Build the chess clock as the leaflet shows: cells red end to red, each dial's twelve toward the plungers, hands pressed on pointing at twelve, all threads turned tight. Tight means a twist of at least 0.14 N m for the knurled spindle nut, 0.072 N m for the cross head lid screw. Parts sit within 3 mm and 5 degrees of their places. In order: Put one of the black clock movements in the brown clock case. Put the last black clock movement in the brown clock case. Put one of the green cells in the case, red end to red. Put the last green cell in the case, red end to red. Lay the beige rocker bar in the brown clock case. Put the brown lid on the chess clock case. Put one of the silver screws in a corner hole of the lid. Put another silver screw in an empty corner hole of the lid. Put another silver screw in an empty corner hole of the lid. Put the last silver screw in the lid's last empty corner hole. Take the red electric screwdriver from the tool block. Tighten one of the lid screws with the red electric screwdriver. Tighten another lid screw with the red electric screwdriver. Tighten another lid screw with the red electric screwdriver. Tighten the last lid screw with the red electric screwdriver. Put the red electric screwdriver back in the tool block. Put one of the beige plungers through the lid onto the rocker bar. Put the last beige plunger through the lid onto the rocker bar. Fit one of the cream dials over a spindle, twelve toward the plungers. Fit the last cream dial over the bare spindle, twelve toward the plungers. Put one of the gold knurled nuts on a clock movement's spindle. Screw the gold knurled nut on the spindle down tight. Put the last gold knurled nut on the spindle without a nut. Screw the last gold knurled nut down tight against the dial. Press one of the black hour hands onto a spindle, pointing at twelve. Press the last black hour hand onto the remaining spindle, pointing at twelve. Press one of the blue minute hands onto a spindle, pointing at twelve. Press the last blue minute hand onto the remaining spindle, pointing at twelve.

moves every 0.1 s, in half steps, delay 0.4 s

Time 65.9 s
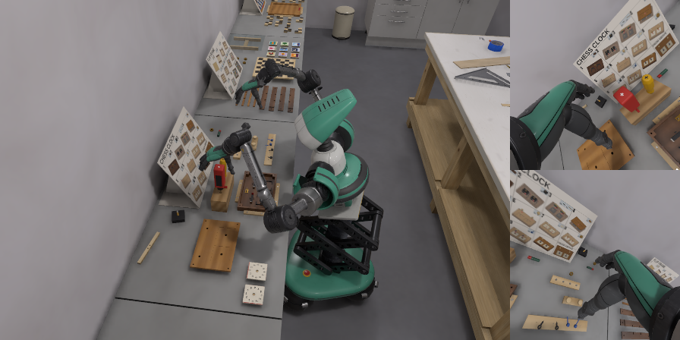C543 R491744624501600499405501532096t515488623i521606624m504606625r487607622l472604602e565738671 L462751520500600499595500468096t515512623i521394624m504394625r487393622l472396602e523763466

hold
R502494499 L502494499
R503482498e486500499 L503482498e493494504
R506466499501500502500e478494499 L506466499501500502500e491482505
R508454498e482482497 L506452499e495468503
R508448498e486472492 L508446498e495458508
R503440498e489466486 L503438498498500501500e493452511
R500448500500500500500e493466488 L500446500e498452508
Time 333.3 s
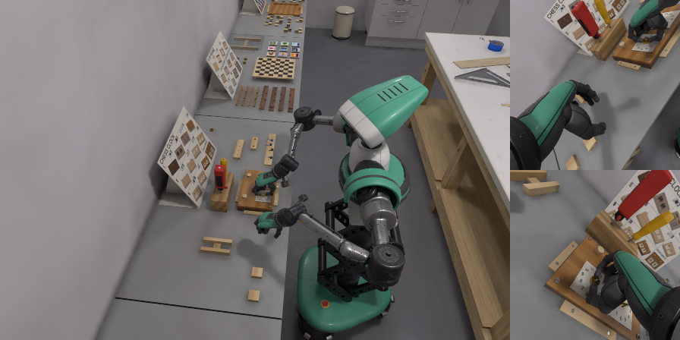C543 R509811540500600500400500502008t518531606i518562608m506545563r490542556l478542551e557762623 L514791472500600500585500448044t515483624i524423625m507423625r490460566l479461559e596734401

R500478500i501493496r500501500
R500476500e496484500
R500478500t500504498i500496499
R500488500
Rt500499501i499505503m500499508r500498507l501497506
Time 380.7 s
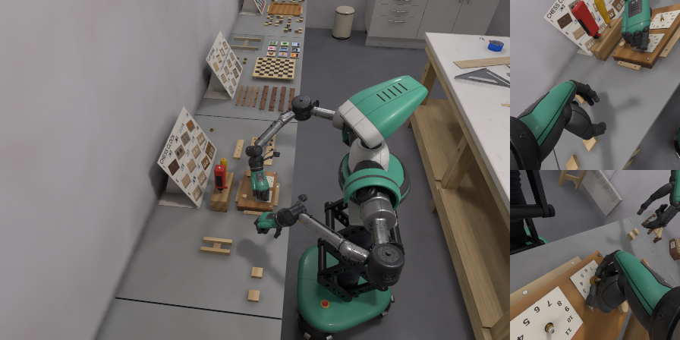C543 R509812539500600500529500404008t517530606i518561606m506543569r491540562l479539555e553745622 L514791472500600500585500448044t515483624i524423625m507423625r490460566l479461559e596734401

R499502498500540500500m500501498
R500502500500536500500m500501498r499501498l500501499
R500500500500496500500
R499500498
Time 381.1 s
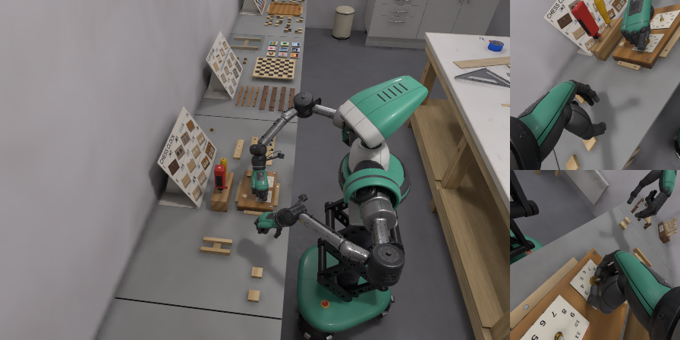C543 R509812539500600500502500400007t515531606i519561607m506543565r491541558l479541552e556741626 L514791472500600500585500448044t515483624i524423625m507423625r490460566l479461559e596734401

hold
hold
hold
R499502498500518500500
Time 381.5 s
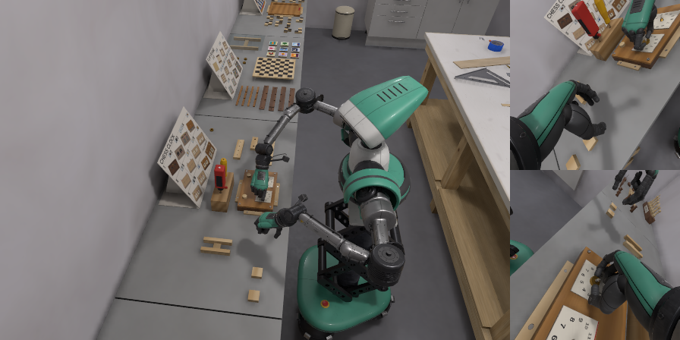C543 R509812539500600500496500400007t515531607i519562607m506544563r490542556l478542551e556741627 L514791472500600500585500448044t515483624i524423625m507423625r490460566l479461559e596734401

R497504499500532500500
R497504499498540501500e506466506
R497502499498540501500t506518489m500501500r500501500
R497502499500540500500
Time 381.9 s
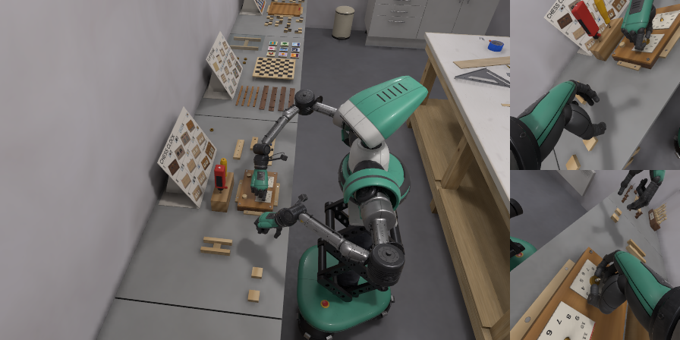C543 R509812539500600500490500401007t515531607i519562607m506544563r490542556l478542551e557741627 L514791472500600500585500448044t515483624i524423625m507423625r490460566l479461559e596734401

R497502499500538500500
R499502498500526500500
hold
hold
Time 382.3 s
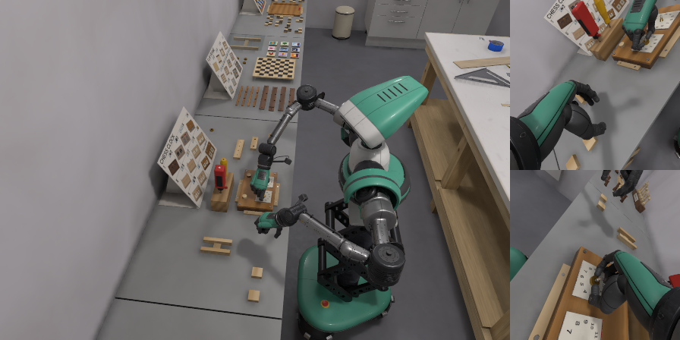C543 R509812539500600500464500407007t514531606i519562607m506545563r490543556l478542551e558734628 L514791472500600500585500448044t515483624i524423625m507423625r490460566l479461559e596734401

Rt508518490
R501502497500502500500
R501502497500512500500
R502500496500524500500
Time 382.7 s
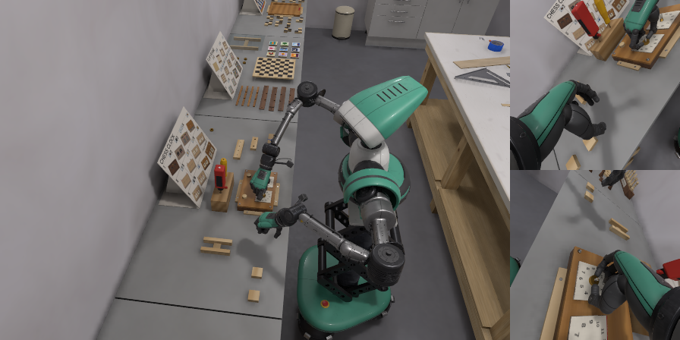C543 R509812539500600500456500410007t514531606i519561607m506545563r490543556l478542551e558730627 L514791473500600500585500448044t515483624i524423625m507423625r490460566l479461559e596734401

R502500496500532500500e499472491
R503502498500532500500
R503502498500532500500
R502502496500530500500e499498498
R502502496498520501500
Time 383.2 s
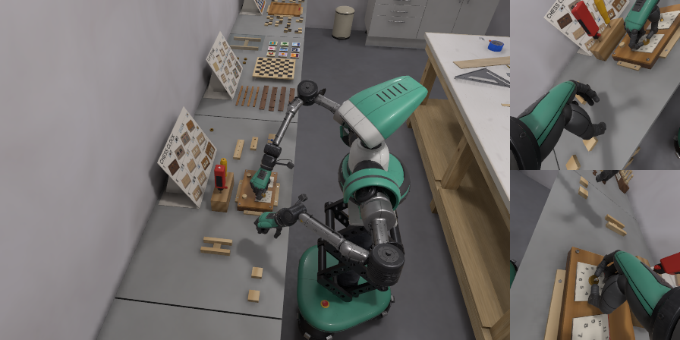C543 R509812540500600500442500418007t514531607i519561607m506545563r490543556l478542551e558727626 L514791473500600500585500448044t515483624i524423625m507423625r490460566l479461559e596734401

hold
R504502495500504500500
Rt510518489
hold
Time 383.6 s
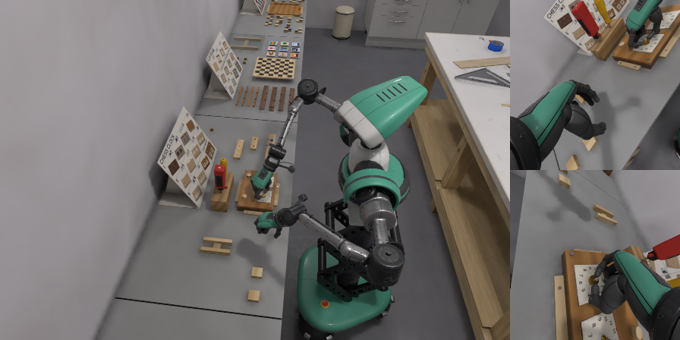C543 R509812540500600500431500428007t514531607i519561607m506545563r490543556l478542551e558726626 L514790473500600500585500448044t515483624i524423625m507423625r490460566l479461559e596733401

R502500499500500500500
hold
hold
R502500496
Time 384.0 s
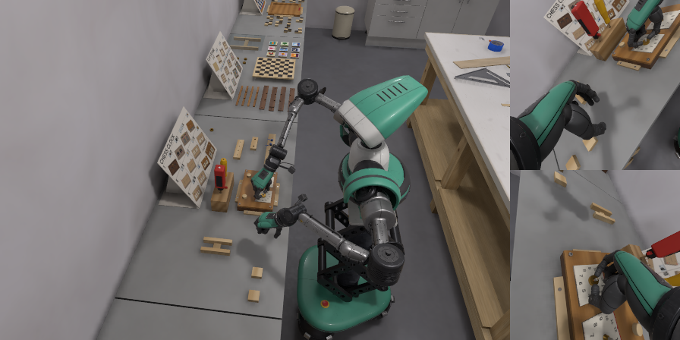C543 R509812540500600500430500429007t514531607i519561607m506545563r490543556l478542551e558726626 L514791473500600500585500448044t515483624i524423625m507423625r490460566l479461559e596734401

R502498499500500500500
hold
hold
hold
R502498499500500500500
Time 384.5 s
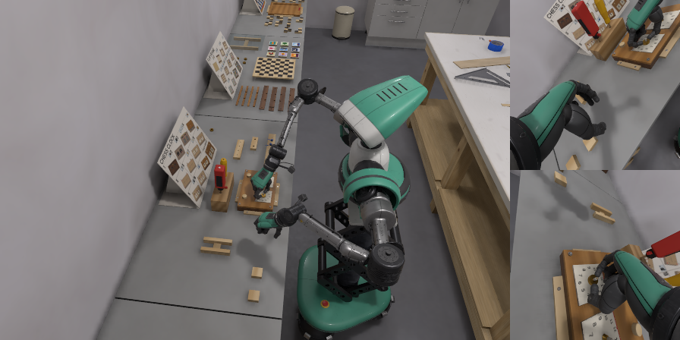C543 R508812540500600500430500428007t516532607i518561607m506545563r490543556l478542551e558726626 L514791472500600500585500448044t515483624i524423625m507423625r490460566l479461559e596734401

hold
hold
hold
hold
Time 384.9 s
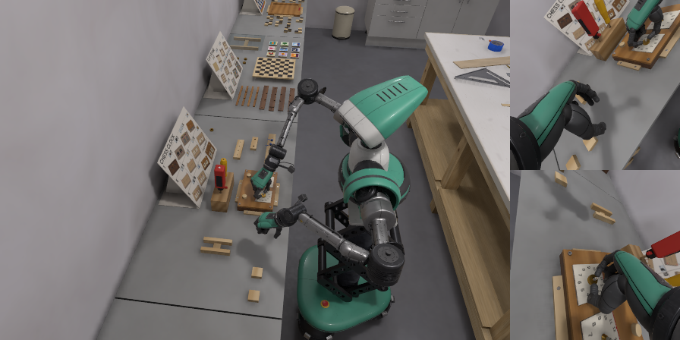C543 R508812540500600500431500428007t516532607i518561607m506545563r490543556l478542551e558726626 L514791472500600500585500448044t515483624i524423625m507423625r490460566l479461559e596734401

R504500495500504500500t504511495i501490495 L497498476
R506500491500506500500t500501500i500499500 L493496450
Rt500499500i500501500 L490496422
R506498491500500500500t501498500i500502500 L488496411
R503476498t501497500i500502500 L489500420
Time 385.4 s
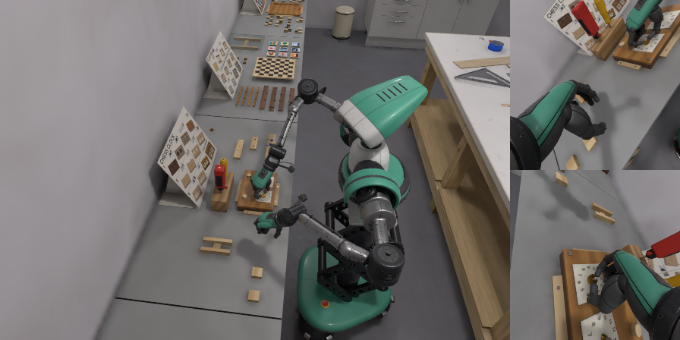C543 R508812540500600500430500428007t516532607i518561607m506545563r490543556l478542551e558726626 L514791471500600500585500448044t515483624i524423625m507423625r490460566l479461559e597733401

R499454510t501500500i501500500 L492504444
R488446554500504500500t501496500i500504500m500499502r500499501l500499501 L497504472
R480456597500508500500t500494501i499507500m500499505r500499504l500498504
R473468629500514500500m500500506l500499503e575512576
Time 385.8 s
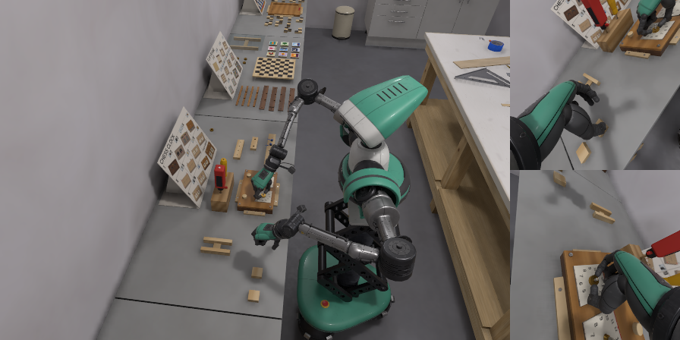C543 R509811539500600500430500429010t516529607i518563607m506545563r490543556l478542551e558726626 L511790455500600500585500448044t515483624i524423625m507423625r490460566l479461559e604727401

R472480639499518498500t500497499m500500506r500499507l501498503
R472490642499520498500m500500505l501499504 L500500500
R471492640500522500500m500499505r500499504l501499504
R471500640502522499500r500500502
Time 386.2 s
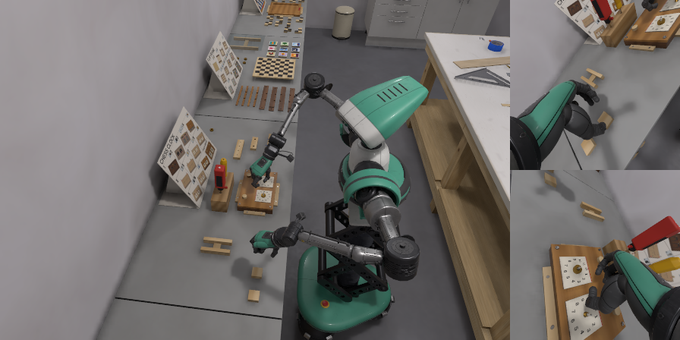C543 R505801560499600500425500434019t516523608i517570607m506545568r490541560l478540555e570723637 L511791451500600500585500448044t515483624i524423625m507423625r490460566l479461559e606726402

R472504642502524499500
R472508642502524499500l500500501
R472514642502522499500
R471518640502520499500
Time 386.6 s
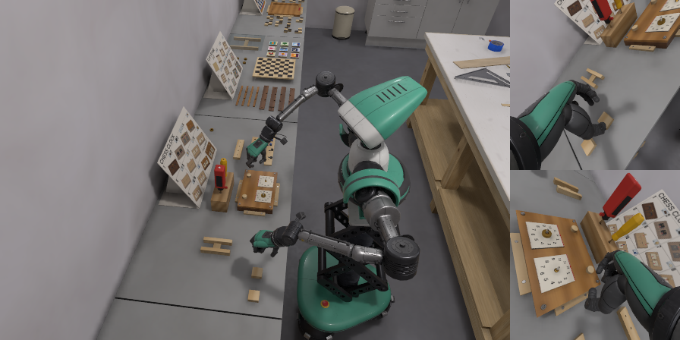C543 R498800589500600499415499447019t517523606i517570607m506543574r490540565l479539559e584730649 L511791451500600500585500448044t515483624i524423625m507423625r490460566l479461559e606726402

R471524637502518499500
R474532626501514502500e498514501
R476538611501510502500e491508496
R484536580
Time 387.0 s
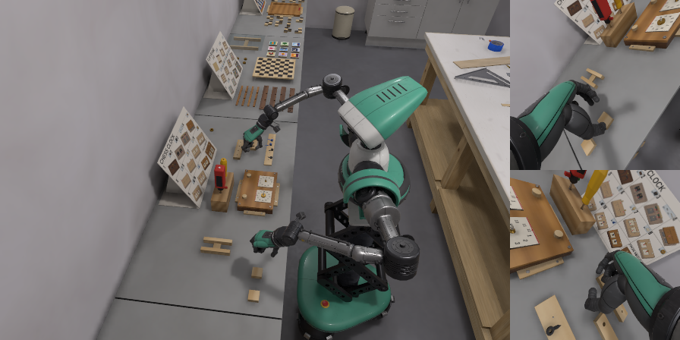C543 R493803618500600500408500460019t516523606i517570607m506543574r490541566l479539559e592735652 L511791451500600500585500448044t515483624i524423625m507423625r490460566l479461559e606726402

R489532551
R496520524
hold
hold
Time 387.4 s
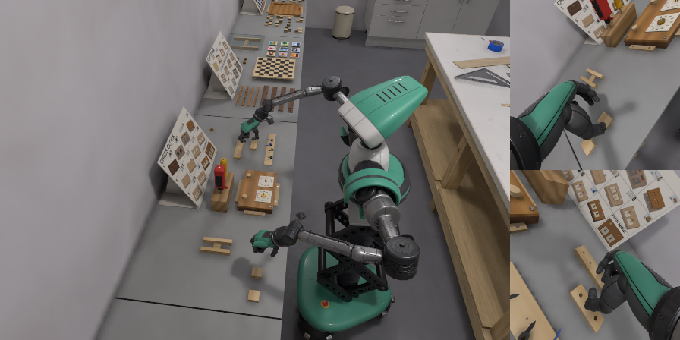C543 R488811638500600499406500466019t516523606i517570607m506543574r490541566l479539559e591737652 L511791451500600500585500448044t515483624i524423625m507423625r490460566l479461559e605726402

R500498500
hold
B501495503
B503485508
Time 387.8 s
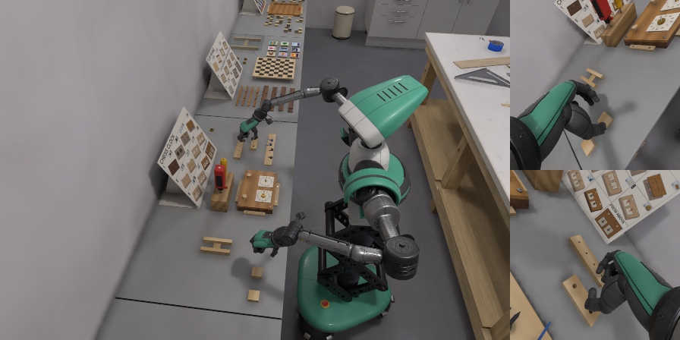C543 R488812640500600500406500466019t516523606i517570607m506543574r490541566l479539559e590739652 L511791451500600500585500448044t515483624i524423625m507423625r490460566l479461559e605726402

B506474514
B508464518
B510455523
L499498506500500500500 B512447528
B514441532
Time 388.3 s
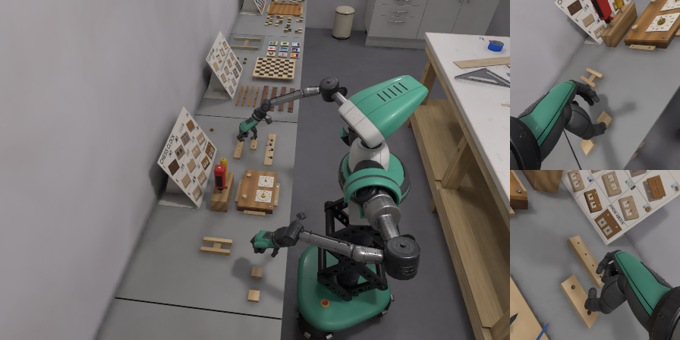C543 R486812641500600500407500464019t516523606i517570607m506543574r490541566l479539559e587739657 L512791452500600501586500449044t515483624i524423625m507423625r490460566l479461559e607726407

B515436534
B516433535
L499498503 B516431536
B516432536
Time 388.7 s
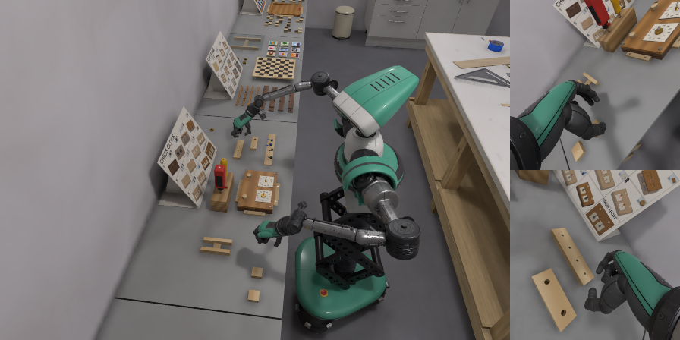C543 R476812652500600500409500458019t516523606i517570607m506543574r490541566l479539559e574739675 L515791466500600501589500455044t515483624i524423625m507423625r490460566l479461559e614726428

B515435534
B514439531
B513445529
B511453525
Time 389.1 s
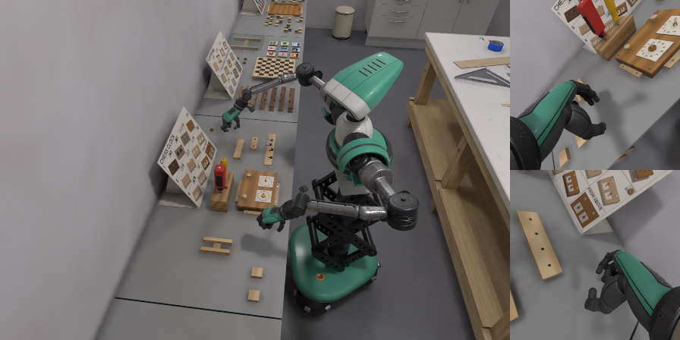C543 R457812667500600500415500448019t516523606i517570607m506543574r490541566l479539559e555739698 L518791486500600500594500466044t515483624i524423625m507423625r490460566l479461559e620726456

B508463520
B506472514
B504483509
hold
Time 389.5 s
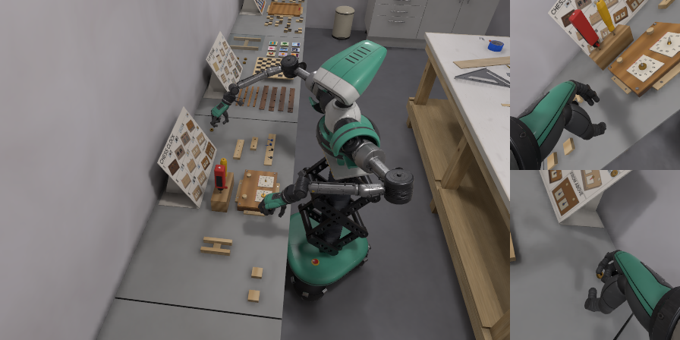C543 R443813677500600499419500441019t516523606i517570607m506543574r490541566l479539559e538739716 L518791502500600500596500474044t515483624i524423625m507423625r490460566l479461559e623726480

hold
hold
hold
hold
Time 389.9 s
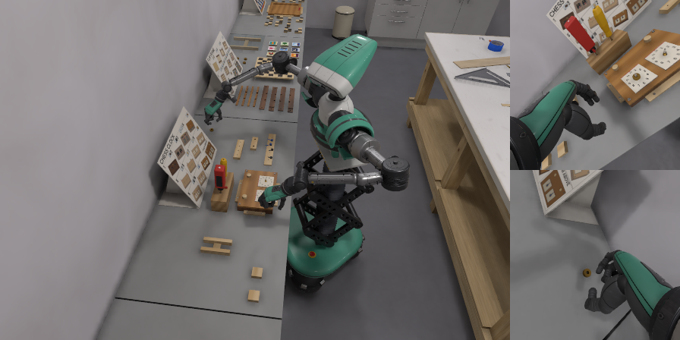C543 R438813680500600499421500438019t516523606i517570607m506543574r490541566l479539559e531739722 L518791507500600500597500477044t515483624i524423625m507423625r490460566l479461559e624726488

hold
hold
hold
hold
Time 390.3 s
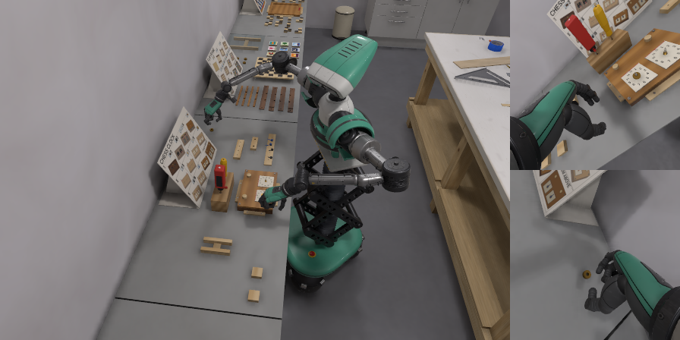C543 R438812679500600500421500438019t516523606i517570607m506543574r490541566l479539559e531739721 L518791506500600501597500477044t515483624i524423625m507423625r490460566l479461559e624726488

hold
R499502498
R492508486
R486518473500498500500
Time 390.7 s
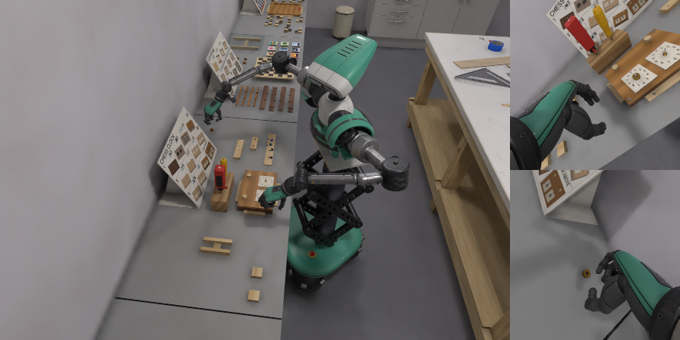C543 R438812679500600500421500439019t516523606i517570607m506543574r490541566l479539559e532739721 L518791506500600501597500477044t515483624i524423625m507423625r490460566l479461559e624726488

R485524472
R488530477502498499500
R493530488
R498528497
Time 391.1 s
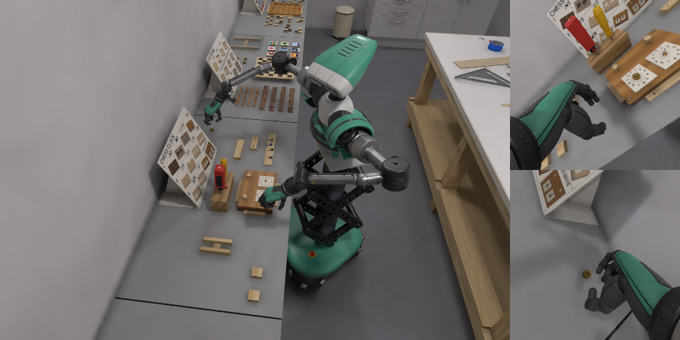C543 R437813677500600500421500439019t516523606i517570607m506543574r490541566l479539559e529739720 L518791506500600500597500477044t515483624i524423625m507423625r490460566l479461559e624726488

R500518500
hold
hold
hold
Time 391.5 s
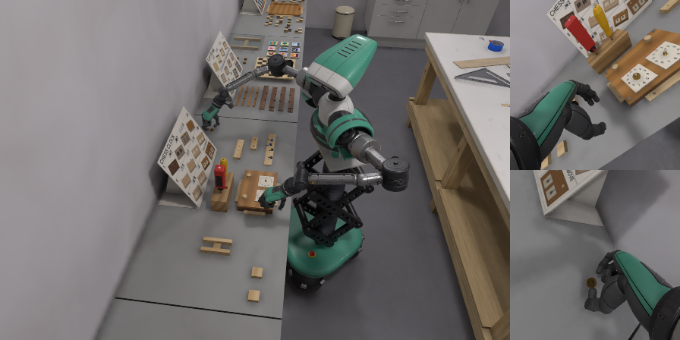C543 R435820673501600500422501438019t516523606i517570607m506543574r490541566l479539559e526741716 L518791506500600501597500476044t515483624i524423625m507423625r490460566l479461559e624726488

hold
R501502502
hold
R500502500
R500502500t501506500i500495500
Rt501511500i501489500
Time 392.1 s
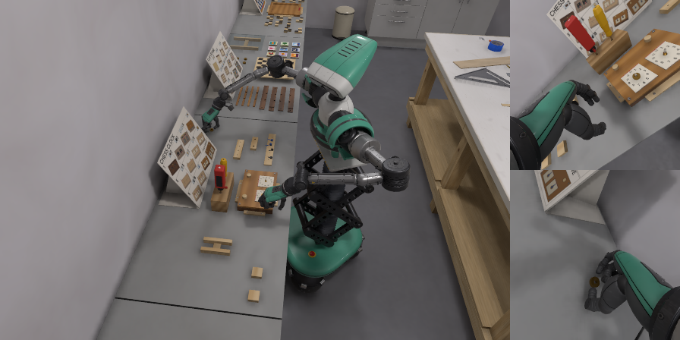C543 R435821673500600500422500438019t516523606i517570607m506543574r490541566l479539559e526742716 L518791506500600501597500477044t515483624i524423625m507423625r490460566l479461559e624726488

Rt500501500i500499500
Rt500502499i500498499m500500497r500500498l500501498
Rt500502498r500500497l501500497
Ri501497499m500500497r500500497l501501497
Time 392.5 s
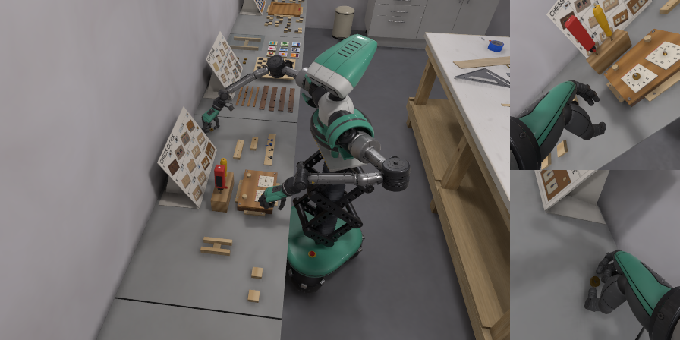C543 R435822673500600500422500438014t517526606i517567607m506543574r490541566l479539559e525742716 L518791506500600501597500477044t515483624i524423625m507423625r490460566l479461559e624726488

R500502500t501503499i501497499m500500497r500500497l501501497
Rt501503499i501496499m500500497r500500497
Rm500500497r500500497l500500498
Rm500500497r500500497l500500498
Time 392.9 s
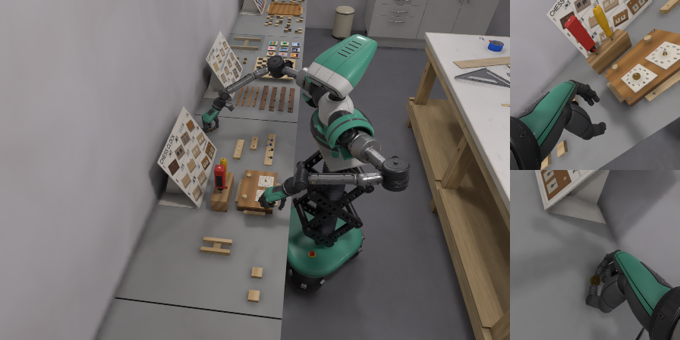C543 R435822673500600500422500438008t517530605i518564607m506544572r490541564l479539557e525742716 L518791506500600501597500476044t515483624i524423625m507423625r490460566l479461559e624726488

Rt500503500m500500497l500500498
Rm500500497r500501497l500501498
Rt500504499i500496499m500500497
R504492495
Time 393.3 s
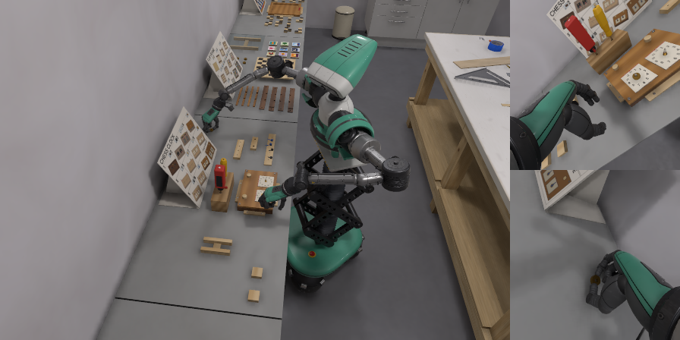C543 R435822673500600500422500438007t518531605i518563606m506544567r490541560l479540554e525742716 L518791506500600501597500476044t515483624i524423625m507423625r490460566l479461559e624726488

R509472488m500501498r499501499l500501499
R525454464498494501500
R546448434498486501500
R566456405500474500500
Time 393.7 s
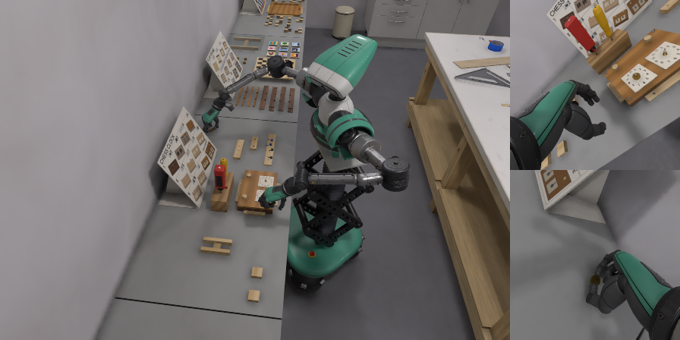C543 R435822673500600500422500438007t518531606i518563607m506544564r490541557l479541552e526742716 L518791506500600501597500476044t515483624i524423625m507423625r490460566l479461559e624726488

R574464391500464500500e504482502
R578470386499456498500e493482493
R580476385501450497500e487486487
R582482384501446497500e476494477
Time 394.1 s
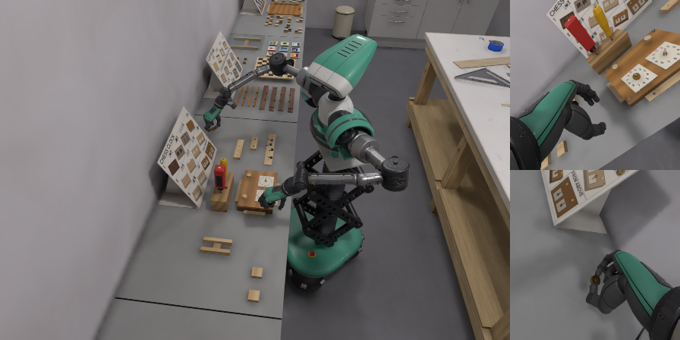C543 R442813664500600500426500433008t518531606i518563607m506545562r490542556l478542551e529738719 L518791506500600500597500476044t515483624i524423625m507423625r490460566l479461559e624726488

R581484383499444498500e470496469
R582486382499442498500e464494461
R582486382500442500500e458498451
R582488382499442498500e455500441
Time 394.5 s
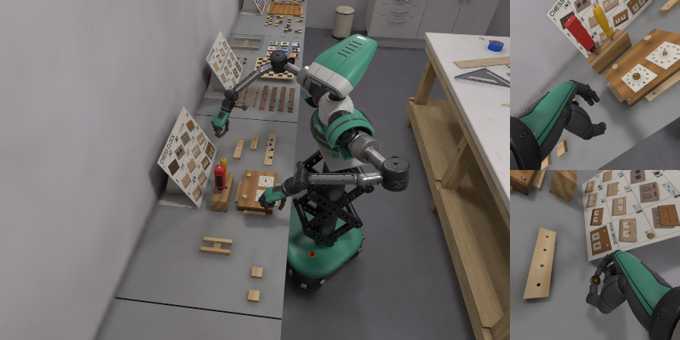C543 R458808641500600501451500413008t518531606i518563607m506545562r490542556l478542551e526735717 L518791506500600500597500476044t515483624i524423625m507423625r490460566l479461559e624726488

R582494384499442498500e452502429
R581492383499444498500
R581494383499448498500
R583498383499454498500e460508407
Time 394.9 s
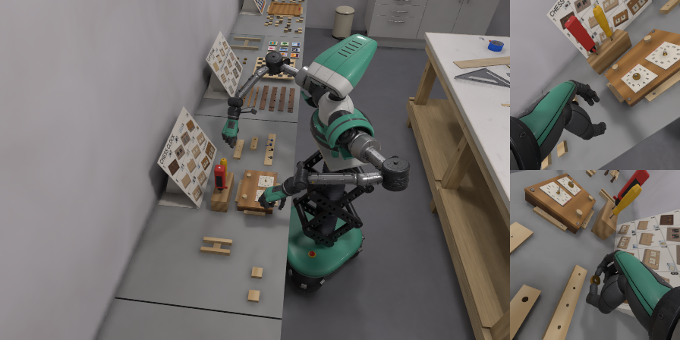C543 R475805617499600501490501400008t518531606i518563607m506545562r490542556l478542551e518735707 L518791506500600500597500477044t515483624i524423625m507423625r490460566l479461559e624726488

R582498384498458501500e465504397
R578500389498466501500e474502401
R575502396500480500500e484500404
R563504415500492500500e491500421
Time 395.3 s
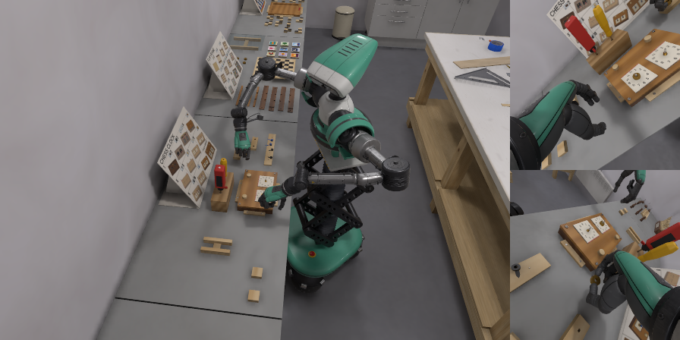C543 R492804592500600500529500404008t518531606i518563607m506545562r490542556l478542551e508736688 L518791506500600500597500477044t515483624i524423625m507423625r490460566l479461559e624726488

R544504438e497498445
R525504464e499502468
Re500500488
hold
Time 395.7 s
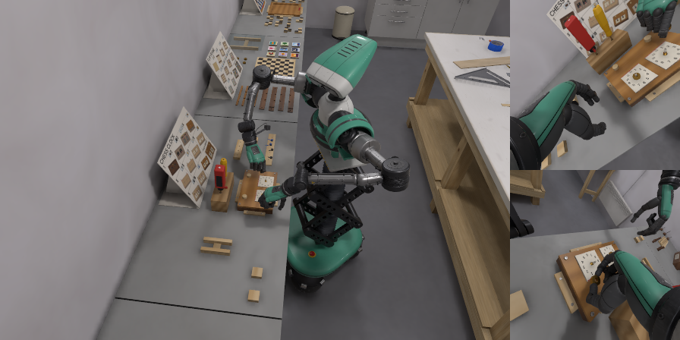C543 R509804568500600501549501413008t518531606i518563607m506545562r490542556l478542551e504736668 L518791506500600500597500477044t515483624i524423625m507423625r490460566l479461559e624726488

hold
hold
hold
hold
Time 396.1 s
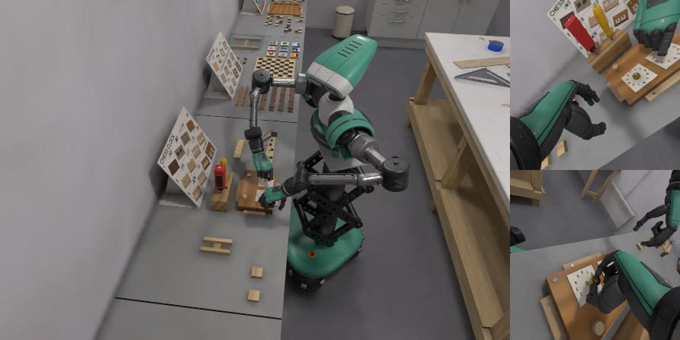C543 R513805563500600500548500412008t518531606i518563607m506545562r490542556l478542551e504736664 L518791506500600501597500476044t515483624i524423625m507423625r490460566l479461559e624726488

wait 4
R503506501497500499500
R503514501496500498500
R502516503
R499514503
R500514500
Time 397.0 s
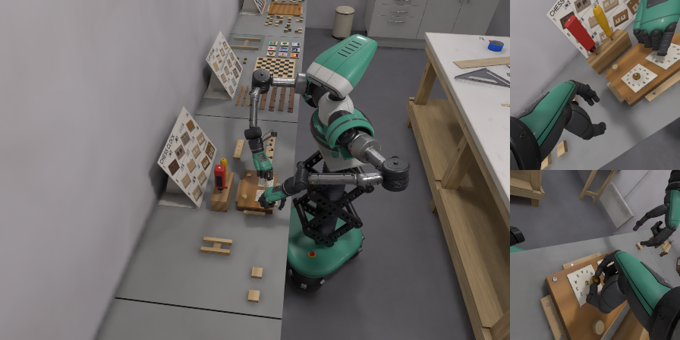C543 R513805564500600500548500412008t518531606i518563607m506545562r490542556l478542551e504736664 L518791506500600501597500477044t515483624i524423625m507423625r490460566l479461559e624726488

R502514499
R502514499
R500514500
hold
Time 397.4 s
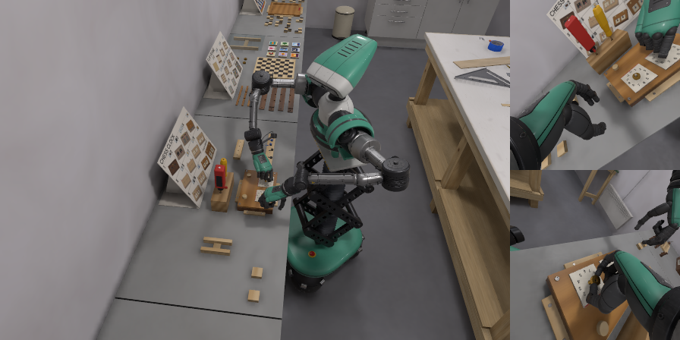C543 R513808564501600499548498412008t518531606i518563607m506545562r490542556l478542551e504739665 L518791506500600501597500476044t515483624i524423625m507423625r490460566l479461559e624726488

hold
hold
hold
hold
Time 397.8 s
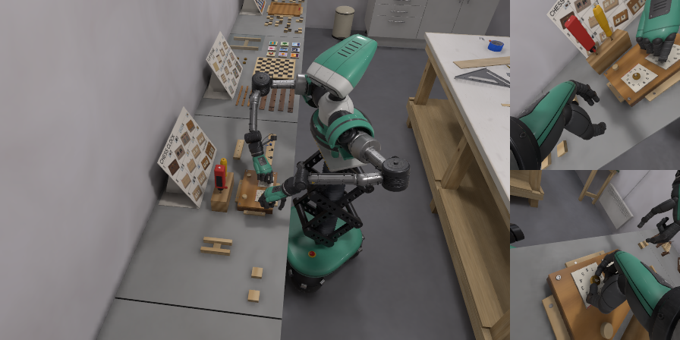C543 R513811564501600499548498412008t518531606i518563607m506545562r490542556l478542551e504740664 L518791506500600501597500477044t515483624i524423625m507423625r490460566l479461559e624726488

R501500502500522500500e501472506
R501498502498544501500
R501496502498548501500e507426500
R501496502498538501500e511426487
